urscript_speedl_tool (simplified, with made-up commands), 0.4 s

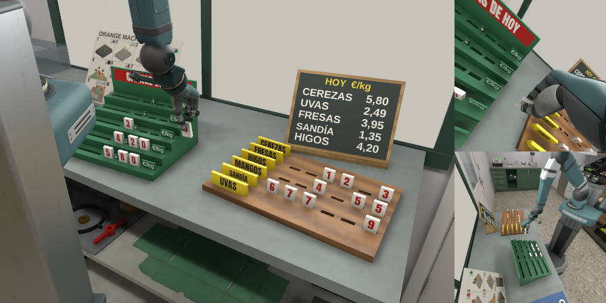R -104 417 879, -2 100 -2, 55 3 84, 0, tips 15 37 124, 16 57 127, 6 45 66. Base. Camera 567, 1 49 87, 100 -2 0

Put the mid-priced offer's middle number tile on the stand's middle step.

speedl(in_tool([0.268, -0.010, 0.016, -0.13, 0.31, -0.21]), a=5)
rq_move(255)
set_thumb([0.000, 0.000, 0.000])
set_index([0.000, 0.000, 0.000])
set_middle([0.000, 0.000, 0.000])
set_base([0.000, 0.000, 0.000])
